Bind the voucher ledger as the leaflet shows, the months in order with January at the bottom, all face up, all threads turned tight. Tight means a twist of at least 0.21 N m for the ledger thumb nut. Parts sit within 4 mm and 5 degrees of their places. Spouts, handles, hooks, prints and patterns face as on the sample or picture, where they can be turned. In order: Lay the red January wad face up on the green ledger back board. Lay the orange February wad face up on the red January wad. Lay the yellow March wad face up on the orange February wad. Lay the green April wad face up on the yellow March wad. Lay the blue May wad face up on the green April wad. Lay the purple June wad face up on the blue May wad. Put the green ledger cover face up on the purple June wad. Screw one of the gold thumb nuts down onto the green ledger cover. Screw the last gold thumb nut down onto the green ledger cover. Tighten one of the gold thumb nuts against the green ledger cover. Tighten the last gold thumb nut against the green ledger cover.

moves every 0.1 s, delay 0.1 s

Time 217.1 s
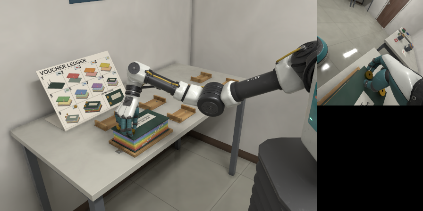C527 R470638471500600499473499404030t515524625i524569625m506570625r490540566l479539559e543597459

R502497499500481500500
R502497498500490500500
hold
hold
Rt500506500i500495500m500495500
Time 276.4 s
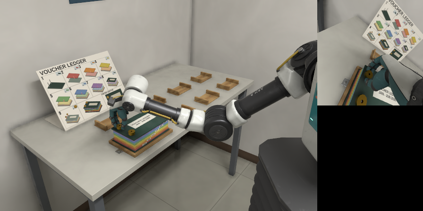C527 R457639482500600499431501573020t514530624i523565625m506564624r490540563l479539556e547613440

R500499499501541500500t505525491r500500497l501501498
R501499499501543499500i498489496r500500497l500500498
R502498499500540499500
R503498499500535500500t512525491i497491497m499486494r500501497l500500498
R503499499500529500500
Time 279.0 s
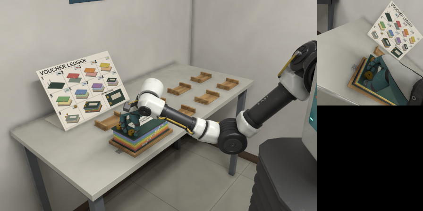C527 R470639471500600500424500565033t515523625i524571626m506571625r490540566l478539559e559624437

R501498499
hold
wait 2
Rt500511500i500489500m500490501
R502499499m500489501
Rt500506499i500493499m500493500
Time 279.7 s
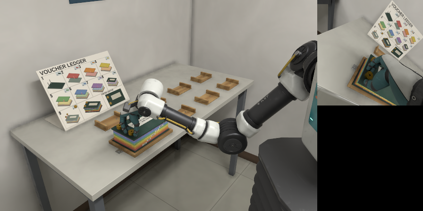C527 R470639471500600500424500565022t515528625i524563626m506565626r490540566l478539560e559624437

R502500499t501506498i499497499m500497498
R502500499500501500500t501517494i498492497m499492495r500500498l501500498
R502499499500504500500t503527491i498487496m499487494r500500497
R502499499500518500500t503529489i498485495m499486494l501500497
R502499499500534499500t503525491i498487495m500487495r500500497
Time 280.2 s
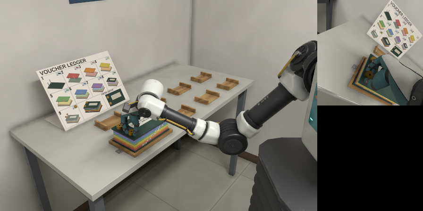C527 R470639471500600499432500573019t514530624i524562626m506565625r490540563l479539557e558624435

R502499499500544499500t504527490i497486495m500486494r500500497l501500498
R502499499500546499500t507527490m499485494l500500498
R503499500500547499500t509527490m499483493r500500497l500500498
R505499500500544499500t509526490i498490496m498481492l500500498
R507499500501530499500
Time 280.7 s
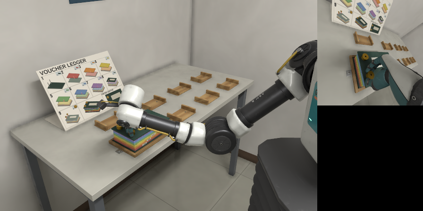C527 R469639470499600499503501600017t510531624i524559625m508568626r490540560l479539554e544613427

R507499499t511526490r500501498l500501498
hold
hold
Rt510525490i496489496r500501498l500501499
Rt505513496i497494498m500490497r500500499
R506498500500500499500t499500500i500499500m500499500r500500501l500500501
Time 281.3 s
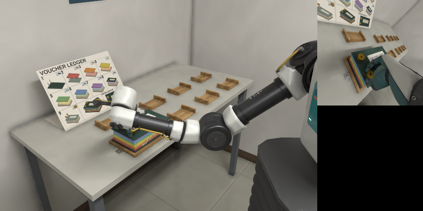C527 R469639470500600500512500599018t512531624i526560625m505568626r490541557l478541552e542612426

R506498500499490499500t500498500i500502500m500502500l500499501
R506498500499474500500t500496500i500504500m500504500r500500501
R504498500500462500500t501495500i500507500m500506500r500500502l500500501
R502498500501458500500t502495500i499506499m501502499r500499504l500500502
R500498499500457501500i498505499m501498499l501498503
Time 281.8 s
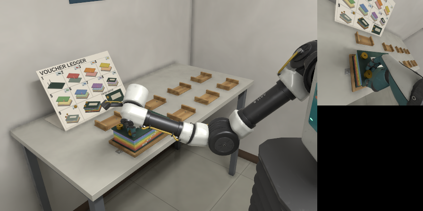C527 R471639471501600500466501594030t513525624i527568625m506573626r490540560l478540553e552620429

R499498499500458501500i497502500r500498503l501499505
R500498499500467501500t501500500i498500500m500498500r500500502
R501497499500482500500i499499501r500500502
R501498499500494500500l500500502
Rr500500502
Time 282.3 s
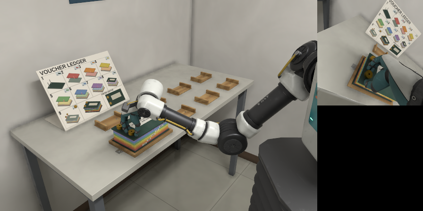C527 R470639471500600500427501569031t514524624i524570626m506569625r491540564l479539559e559624436

hold
hold
Rt501505500i500494499m500495500r500501501
Rt501510500m500490500
R501499499i500494500m500495500
R501499499500501500500t500499500i499500500m500499499
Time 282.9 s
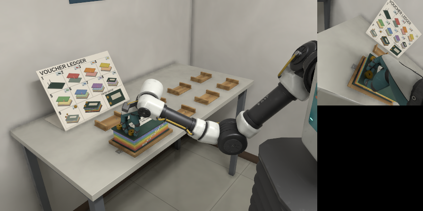C527 R470639471500600500427500569022t515528625i524566625m506565626r491540566l479539560e559624436

Rt501509497i499496499m500495497r499500499l500500499
R501500498500504500500t502519493i498490496m500490495r500500497l501500497
R501499498500518500500t503527490i498486495m499486494
R501499498500532500500t503525491i498487496m499487495r500500497
R501498498500541500500t504525491m499486495r500500497l501500497
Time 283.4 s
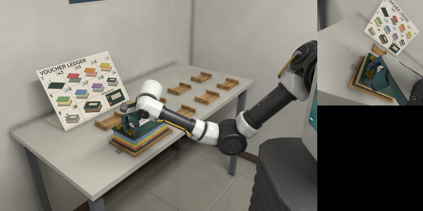C527 R470639471500600499440501580020t514530623i524564625m506565625r491540563l479539557e555622432

R502498499500543500500
R503498499500544499500t509524491m500485494r500500497
R503498499500542499500t511524492r500500497l500500498
R504498498501527499500t514524491m499484493l500500498
R504498498500511499500
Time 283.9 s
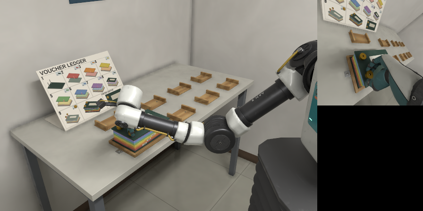C527 R470639471499600500509501600018t507532623i525563624m507566625r491540559l479539554e543612426

Rt515524491r499501498l500501499
hold
hold
R503498499500500500500t508512497i498494498m499491497
R504498499500497500500t499500500i500499500m500499500r501499501l500499500
R504496498500489499500t500498500i500502500m500502500
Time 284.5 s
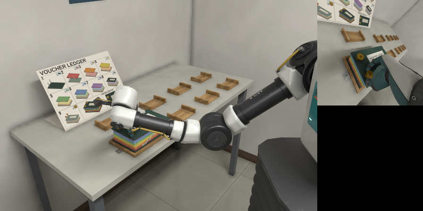C527 R470639471499600500512500599019t509531623i525564625m507566625r490541557l479540552e543612426

R503493499500480499500t500496500i500504500m500504500
R502484499500471500500t501488500i500510500m500510499r500500502l501500502
R502476499499465500500t503477501i499523500m500521500l501499502
R504469500500463500500t504479501i498522500m500517500r499501504l500500505
R506465500500463501500t504487501i498513500r499500504l500500503
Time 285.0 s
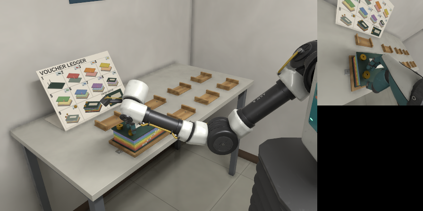C527 R471631470500600499461501592060t512511624i525586626m507586626r491540560l479539555e550618430

R509462499500464501500t503495500i499502500l500500502
R511463499500466500500r500500502l500500502
R510470499500473500500m499500500r500500502
R508479499500481500500r500500502
R505489498500490500500r500500502l500500502
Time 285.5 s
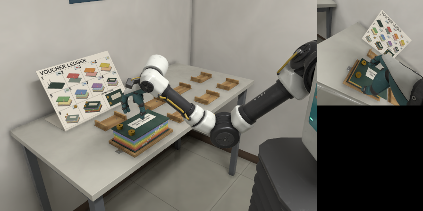C527 R475615470500600500420500559067t515506624i524588626m506588626r490540565l478539558e553619441

R502494498
hold
hold
hold
hold
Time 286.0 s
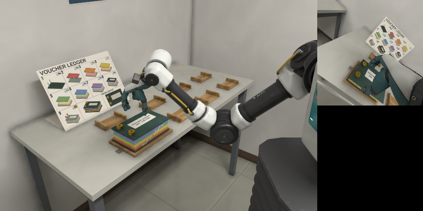C527 R475614470500600500418500557067t515506624i524588626m506588626r490540566l478539560e554618442

hold
hold
hold
hold
hold
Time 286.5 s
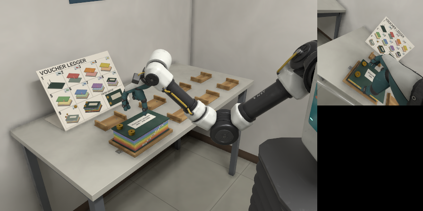C527 R475614470500600499418500557067t515506624i524588626m506588626r490540566l478539560e554618442

done
